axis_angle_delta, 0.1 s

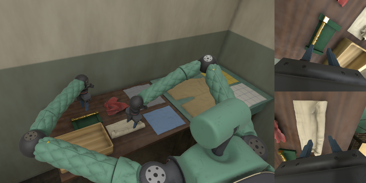R 606 142 90, 11 6 -99, -90 -41 -13, 53. L 810 419 129, -12 2 -99, -91 -41 10, 44. Camera -224 486 1073, 72 -32 -62, -35 -93 7

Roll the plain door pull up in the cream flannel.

right position: -0.7 0.6 -1.0; rotation: 0.13 -0.54 -0.83 9.0; gripper: 5.6
left position: 0.7 0.5 -1.0; rotation: -0.11 -0.39 -0.92 8.2
